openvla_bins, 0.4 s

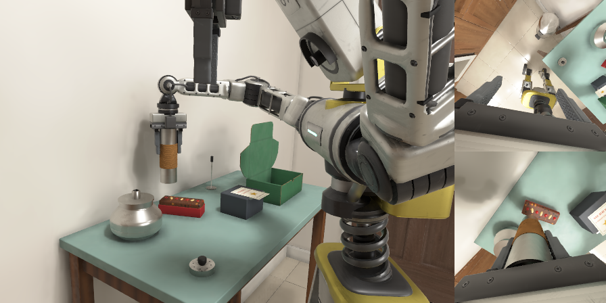R -193 -5 1044, -3 98 20, 93 -5 37, 58. L -29 -108 449, -3 98 20, 3 -20 98, 110. Base. Camera 440, 3 -98 -20

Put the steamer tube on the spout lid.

96 117 68 127 157 135 111 128 128 128 128 128 128 255 128 128 128
